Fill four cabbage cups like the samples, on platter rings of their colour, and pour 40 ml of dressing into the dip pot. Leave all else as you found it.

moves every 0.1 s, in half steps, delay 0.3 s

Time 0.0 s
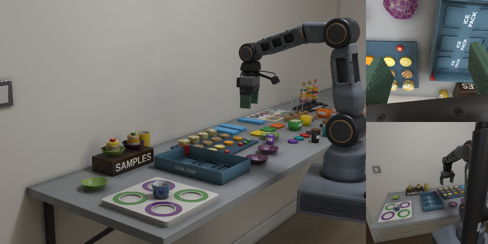C513 R560586702500600501461501408094e626516652

hold
R499496491500504500500
R496488478499510502500
R495476456501518502500
R492466437503526503500
R490458424503530505500
R490454417503534505500
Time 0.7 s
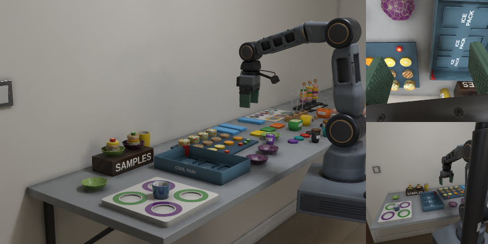C513 R560584699500600501456501410094e627516651

R489452415503536505500
R489454415503536505500
R487454414503536505500
R489454413503536503500
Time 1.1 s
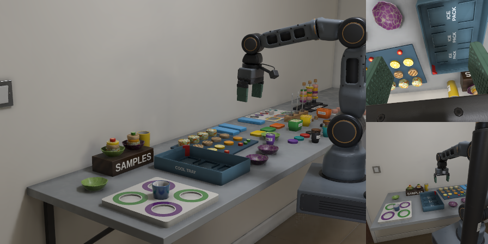C513 R558574680496600505434501425094e636515645

R490452411503536503500
R489452413503536503500
R489452413505536504500
R487454412506536502500
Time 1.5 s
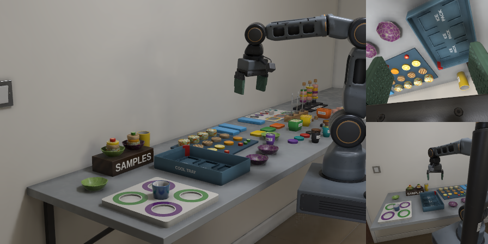C513 R555565664495599509418501442094e640516644

R489454413506536502500
R489454413504536501500
R489454413506536502500
R489454415506534500500
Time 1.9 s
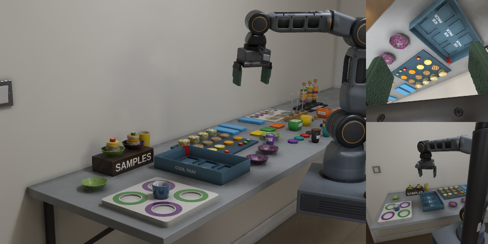C513 R553555646495599514406500466094e640516646

R489454415506534500500
R491458420504534499500
R492468437504526499500
R493476456502518501500
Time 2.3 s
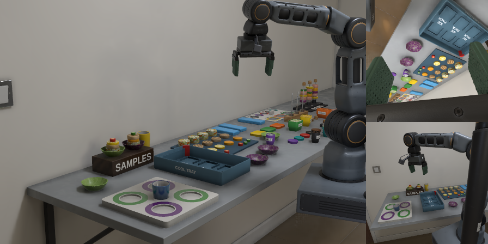C513 R551545627499598520400500492094e631515644

R497488476500510500500
R500494492
hold
R499500502500500500500
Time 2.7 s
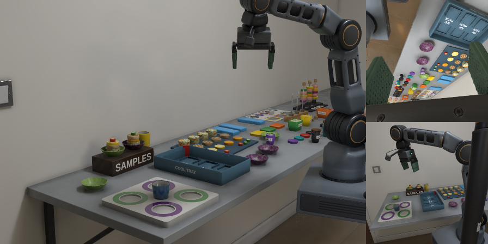C513 R549538615502597522400500509094e621517639

hold
R503504511
R509510526498502499500
R518518551496504501500
R525524577493504502500
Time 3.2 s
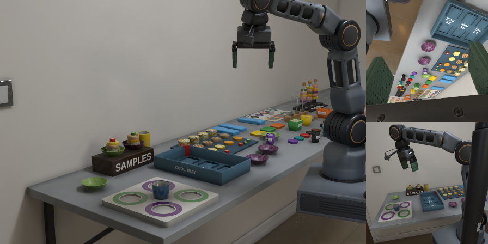C513 R550538615502597522401500510094e620517639

R530530593491504501500
R532534600491504501500
R536534599491504501500
R539534598493506502500
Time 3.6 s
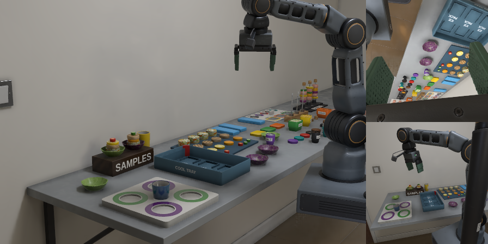C513 R553542625502598519401500512094e628516643

R541534596494506500500
R544536595494504500500
R548536594493504502500
R551536593493506502500
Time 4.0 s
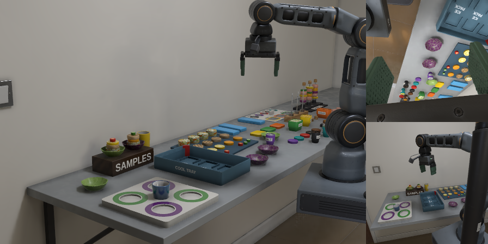C513 R561549646502599513401500516094e642516646

R555536594493506502500
R556536590491504501500
R560536585493504502500
R563538586493506502500
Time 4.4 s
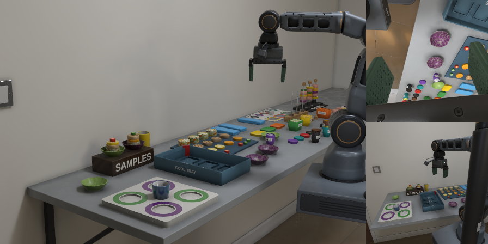C513 R571557665501600507402500519094e651517641

R566536583494506500500
R568536584494504500500
R572538579493504502500
R575538575493506502500
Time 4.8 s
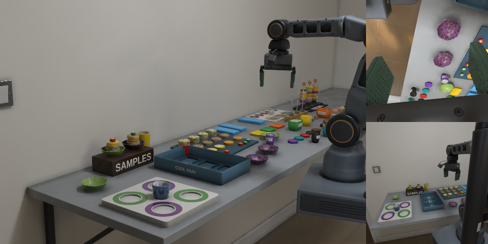C513 R584565684499600500403499523094e651518633

R578538574492506500500
R576536572492504500500
R581536571493504502500
R584536566493504502500
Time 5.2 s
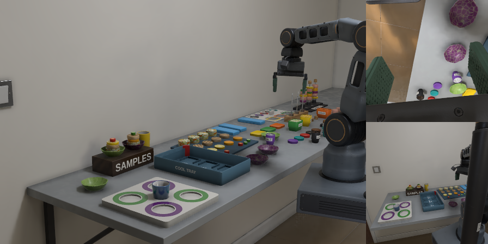C513 R599574700498600494404499526094e643517631

R589538565493504502500
R590536561494504500500
R591536559494506500500
R592536555493506502500
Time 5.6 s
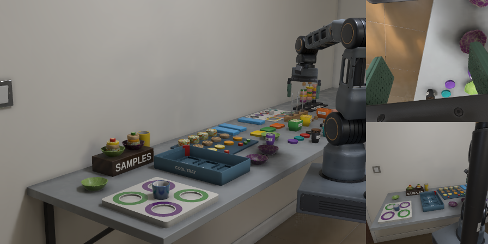C513 R618582716495599487405499530094e635515643

R594538554491504501500
R597536551491504501500
R596534548494504500500
R599534545494504500500
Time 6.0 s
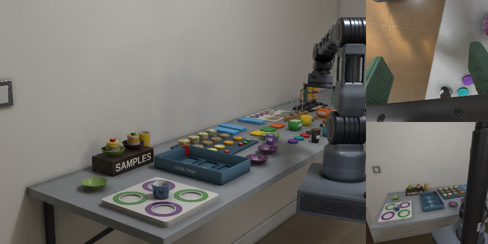C513 R635589726493598482406499533094e635516654

R598534543493504502500
R592534541493504502500
R575528534496502501500
R556520523496502499500
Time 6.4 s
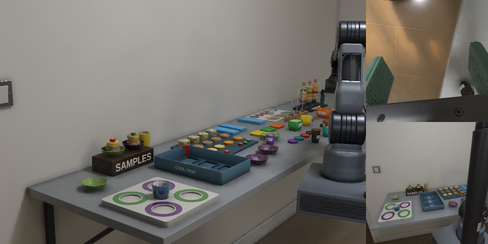C513 R655596736491597477407500536094e641520670

R531510514498502499500
hold
R501502502
hold
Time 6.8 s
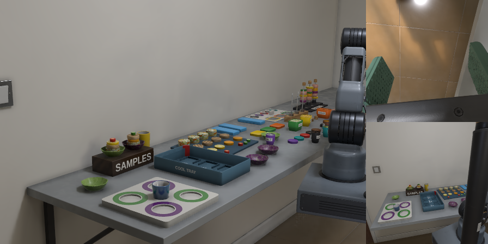C513 R672602742489596473408500539094e648526682

hold
hold
B500500501
B501500506
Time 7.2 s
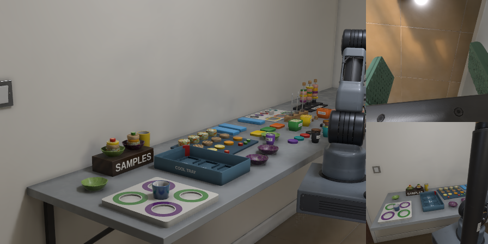C513 R673602743489596473408500539094e649527683

B502500515
B503500527
R498500499 B504500538
B505500547
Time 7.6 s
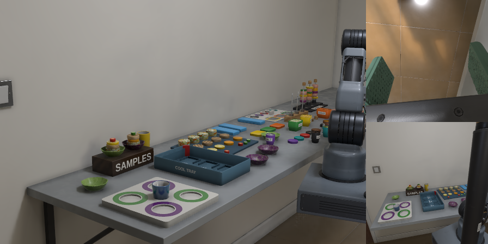C513 R672602744489596473408500538094e649527683

B506500555
R498500501500498500500 B507500562
B507501569
B508501574
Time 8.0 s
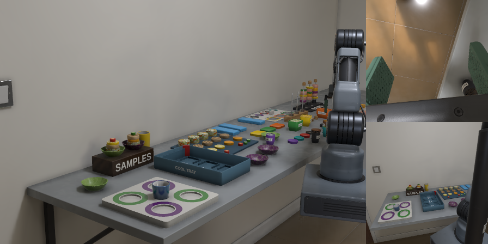C513 R658602746492596472404500527094e643527683

B509501579
B509501581
B509501582
R501498498 B509501582
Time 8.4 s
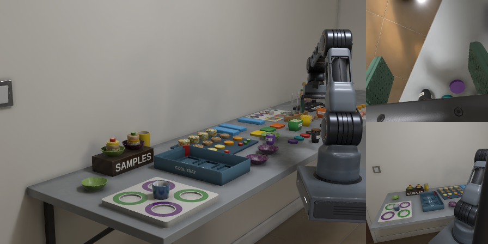C513 R632602747498596471400500506094e631527683

B509501581
B509501577
B508501573
B507501567
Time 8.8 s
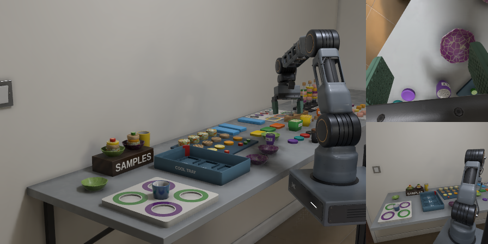C513 R603602741505596471402500482094e618527678

B506501560
B506501552
B505500543
R502500501 B504500535
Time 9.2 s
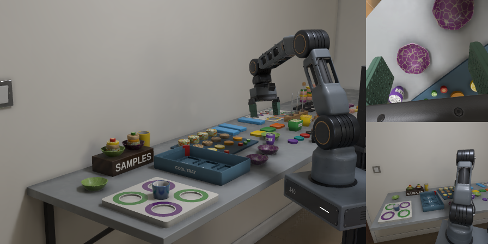C513 R577602729512596473409500459094e605526670

B502500524
R501500502 B501500514
R501500502500502500500 B502500506
B507500504
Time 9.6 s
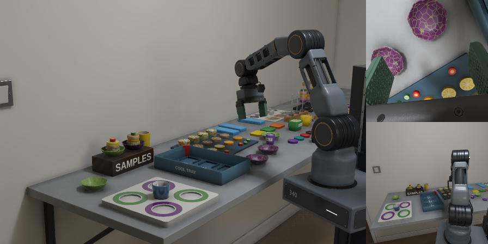C513 R567602721515596475414500450094e600526666

B516500507
B526501512
B535501517
B543501519
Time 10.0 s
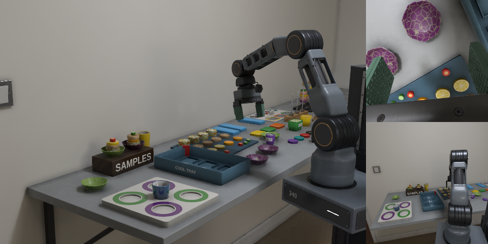C513 R564602720515596475414500449094e599527665

B551501522
R499500498 B558501526
R497500497 B563502530
B566502532
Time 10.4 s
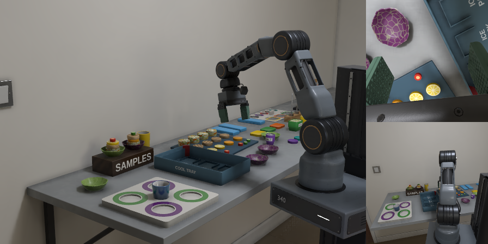C513 R546602707516596476417500445094e586527656

B569502534
B571502534
B571503535
B568502533
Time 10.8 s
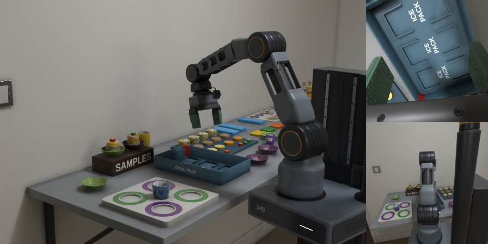C513 R517602684518596477422500437094e563527637

B566502530
B562502528
B557502528
B549501523
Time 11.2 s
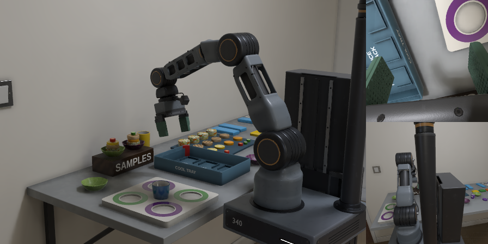C513 R488602656521596479429500430094e538527614

B542501519
B534501516
R501500502 B524501512
R503500503 B514501506
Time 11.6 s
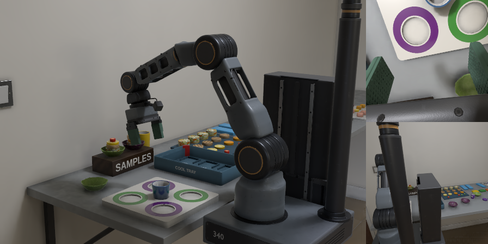C513 R468602632522596481435500424094e520527593

B506500503
hold
hold
R489510507501500502500 B500500500
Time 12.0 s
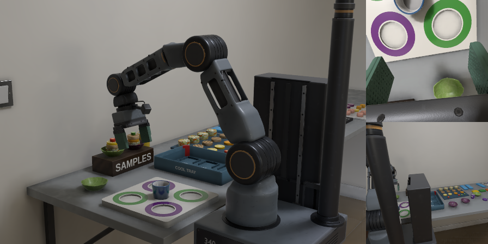C513 R461602622523596482437500422094e512527583

R474520515505500506500
R455534524508500509500
R442546532511500512500
R431556540512498514500
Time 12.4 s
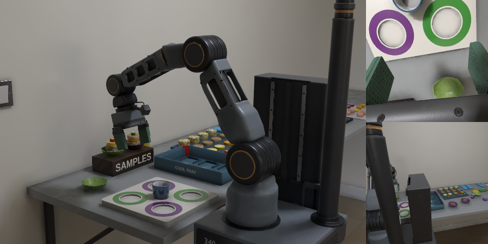C513 R459604623522596482437500423094e511527583

R426558542512498516500
R424560544512500516500
R426560542512500516500
R433560540512498516500
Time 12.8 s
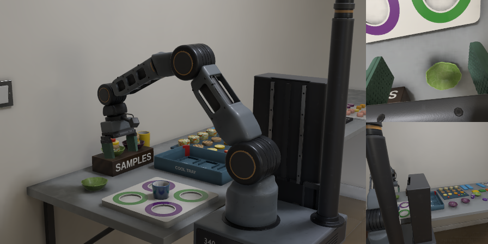C513 R446614630514599490437500422094e504533587

R444556533510498514500
R464546520508500509500
R483536509
R495518503501500502500
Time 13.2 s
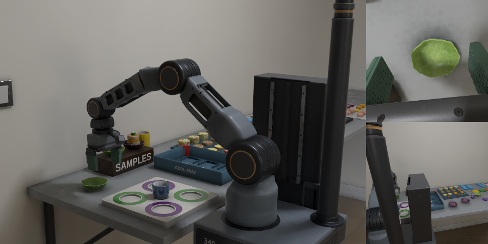C513 R432626639503600497438500421094e495544593

hold
R500500500
hold
R498502501
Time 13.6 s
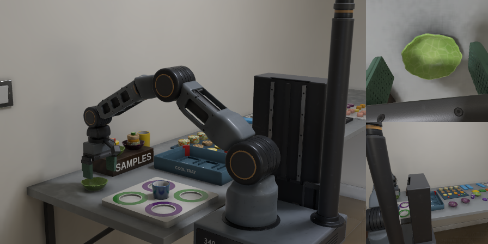C513 R428632641500600500438500422094e491550595

R487510509
R478520516
R476536516
R481544513502500501497
R489542507
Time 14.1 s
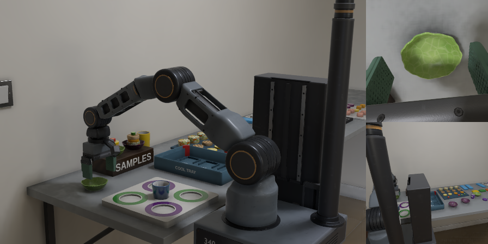C513 R427633642500600500438500422094e490551596

R495534503
R500518500
R500504500499500502497
hold
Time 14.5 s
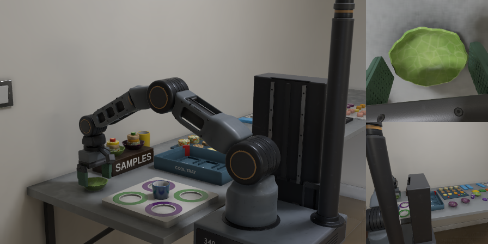C513 R423641644500600500438500422093e486559599

hold
R500500500501500498497
hold
R500500500500500500500
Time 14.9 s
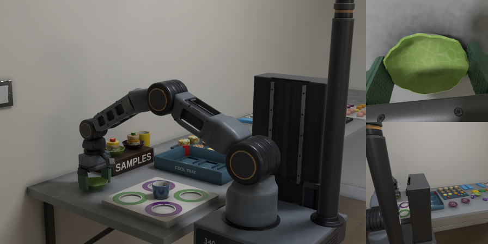C513 R423644644499600500438500422089e486560599

hold
hold
R500484500
R500464500
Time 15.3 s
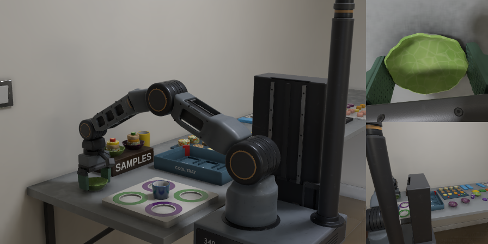C513 R423644644500600500438500422087e486560599

R500438500
R503424497
R512430487
R527448475
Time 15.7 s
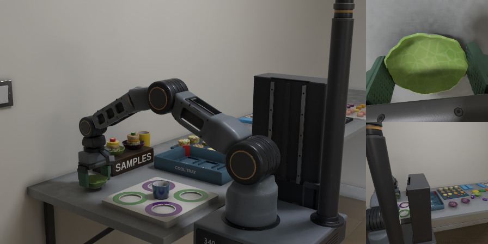C513 R423640645500600500438500422087e487559599

R545470457
R562488442
R573498432
R578498430
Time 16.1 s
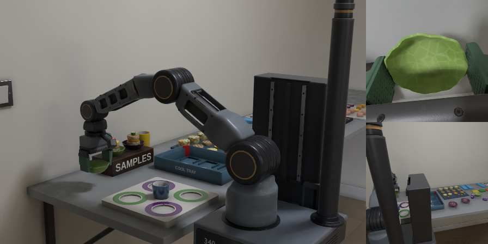C513 R426626642500600500438500422087e491549595

R579498428
R576500429
R568504435
R556514446
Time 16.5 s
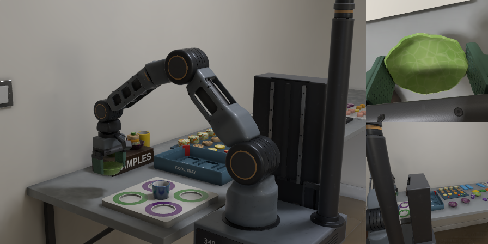C513 R440625628499600501438500421087e501534586

R538534464
R522552482
R508554494
R502540499
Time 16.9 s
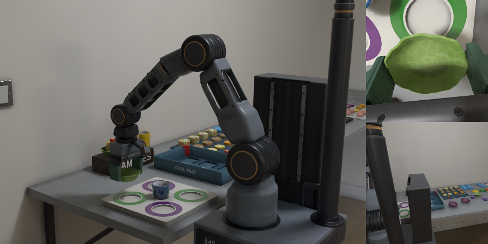C513 R455626615499600501438500421087e511525578

R501520498
R500506500
hold
hold
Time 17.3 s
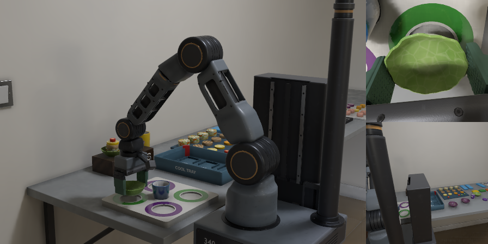C513 R457637612500600500438500421087e508528580

R497506497
R494512494
R493514496
R497514497500500500507
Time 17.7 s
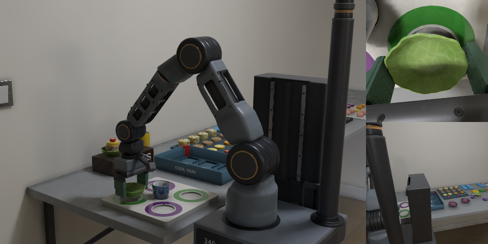C513 R457637612500600500438500421087e508528580

hold
R500504500
hold
hold
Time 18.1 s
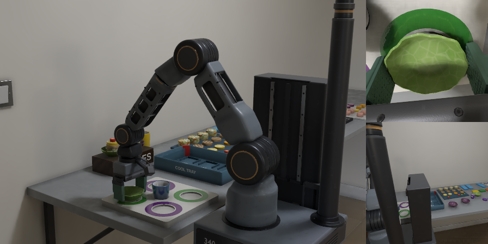C513 R456640611500600500438500421087e506529581

hold
R500482500
R502462501
R507444504499500498500
R515440513
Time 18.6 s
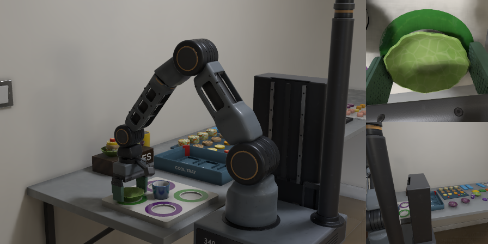C513 R456640611500600500438500421094e506529580

R531444528497500497500
R550454542495500494500
R566462556494500492500
R574466565494500492500
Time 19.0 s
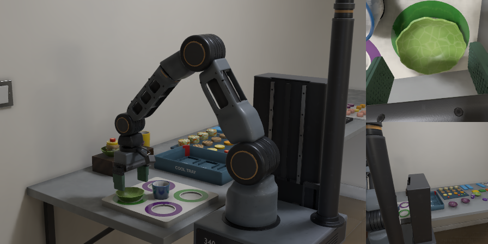C513 R458630613501600500438500421094e511525578

R579466568492500491500
R581466569493500489500
R582468567493500489500
R580470566495500490500
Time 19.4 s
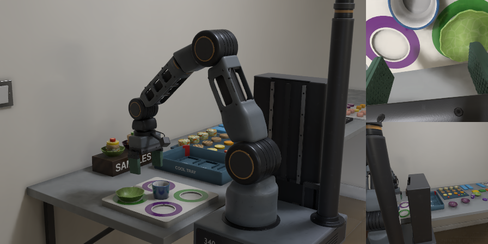C513 R471621624505600496438500421094e519523580

R583468570495500490500
R579468568493502489500
R579468568493502489500
R579470568494500492500
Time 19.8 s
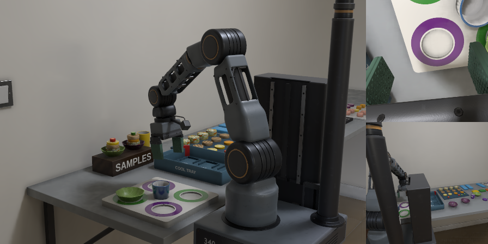C513 R489614638512599490438500422094e525522584

R577472563494500492500
R570472559494500492500
R555478546496500493500
R535486530497500495500
